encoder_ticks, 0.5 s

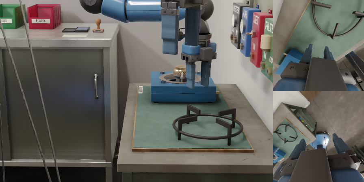R joints -12 43 68 0 -111 12, 650 -93 321, 0 0 -100, 0 -100 0, 94. L joints 16 16 76 0 -92 -48, 519 341 122, 0 1 -100, -54 -84 0, 42. Torso joints 845. Base. Camera 1000 -901 475, -47 84 -28, 87 49 0
1910,2533,2822,2047,789,2186,94,2227,2235,2909,2043,1000,1496,42,845,0,0,2048

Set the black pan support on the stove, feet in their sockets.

1910,2533,2822,2048,789,2186,94,2089,2342,2719,2047,1085,1640,42,845,0,0,2048
